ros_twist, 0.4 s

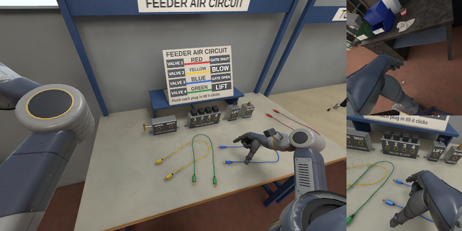R 414 -416 84, 5 47 -88, 98 -21 -6, 72, tips 15 -12 123, 15 106 124, 6 44 74, -10 40 67, -22 39 60. L 488 448 334, 6 -1 -100, 58 -81 5, 96, tips 15 12 123, 21 -106 124, 4 -106 125, -13 -107 122, -28 -104 102. Base. Camera 116 -23 602, 75 -20 -63, -25 -97 0

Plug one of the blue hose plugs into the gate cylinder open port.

right_twist: {linear: {x: 0.001, y: 0.001, z: -0.012}, angular: {x: 0.00, y: 0.00, z: 0.00}}
right_gripper: {position: 0.051}
right_thumb: {thumb_x: 0.001, thumb_y: 0.037, thumb_z: 0.001}
right_index: {index_x: -0.001, index_y: -0.039, index_z: -0.004}
right_middle: {middle_x: 0.000, middle_y: 0.000, middle_z: 0.000}
right_ring: {ring_x: 0.000, ring_y: 0.000, ring_z: 0.000}
right_little: {little_x: 0.000, little_y: 0.000, little_z: 0.000}
left_twist: {linear: {x: 0.000, y: 0.000, z: 0.000}, angular: {x: 0.00, y: 0.00, z: 0.00}}
left_gripper: {position: 0.096}
left_thumb: {thumb_x: 0.000, thumb_y: 0.000, thumb_z: 0.000}
left_index: {index_x: 0.000, index_y: 0.000, index_z: 0.000}
left_middle: {middle_x: 0.000, middle_y: 0.000, middle_z: 0.000}
left_ring: {ring_x: 0.000, ring_y: 0.000, ring_z: 0.000}
left_little: {little_x: 0.000, little_y: 0.000, little_z: 0.000}
cmd_vel: {linear: {x: 0.000, y: 0.000}, angular: {z: 0.000}}
